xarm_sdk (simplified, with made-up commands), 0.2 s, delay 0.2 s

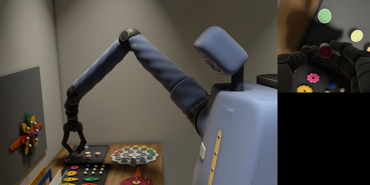R 646 -815 65, 1 -1 -100, -97 -24 0, 20, tips 0 -21 176, 15 21 178, -15 22 178. Base. Camera 522 941 707, -14 -97 -18, -99 15 -4
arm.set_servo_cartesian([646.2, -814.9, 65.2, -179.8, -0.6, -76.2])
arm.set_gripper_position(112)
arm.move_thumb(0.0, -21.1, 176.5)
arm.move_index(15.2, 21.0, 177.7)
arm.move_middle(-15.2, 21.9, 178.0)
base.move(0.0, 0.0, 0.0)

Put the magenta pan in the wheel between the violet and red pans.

arm.set_servo_cartesian([538.1, -793.2, 71.6, -180.0, -0.4, -76.1])
arm.set_gripper_position(28)
arm.move_thumb(0.0, -13.1, 173.5)
arm.move_index(15.2, 15.0, 176.7)
arm.move_middle(-15.2, 14.9, 176.0)
